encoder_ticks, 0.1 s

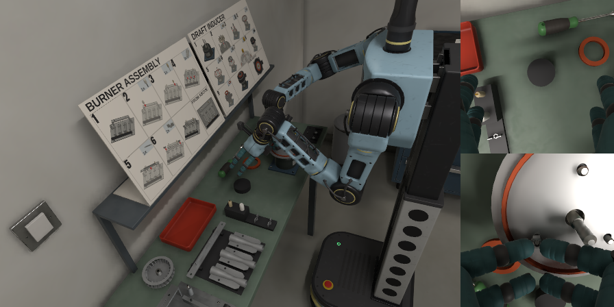R joints 61 21 -82 95 61 -85 -77, 430 -10 87, 4 6 -100, -86 51 0, 4, tips 19 -10 109, 19 10 109, -19 9 109, -19 -9 109. L joints 1 -6 -3 134 0 -106 78, 447 186 185, 48 -12 -87, -25 -97 0, 112, tips 19 66 131, 19 -66 131, -19 -66 131, -19 66 132. Torso joints 782. Base. Camera 49 920 876, 42 -66 -62, -89 -44 -13
2737,2283,1115,3129,2745,1078,1177,4,19,-10,109,19,10,109,-19,9,109,-19,-9,109,2064,1978,2013,3574,2051,837,2930,112,19,66,131,19,-66,131,-19,-66,131,-19,66,132,782,0,0,2048

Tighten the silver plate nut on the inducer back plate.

2718,2282,1139,3129,2716,1058,1366,0,19,-7,109,19,6,109,-19,6,109,-19,-6,109,2064,1977,2013,3574,2051,837,2930,112,19,66,131,19,-66,131,-19,-66,131,-19,66,131,782,0,0,2048
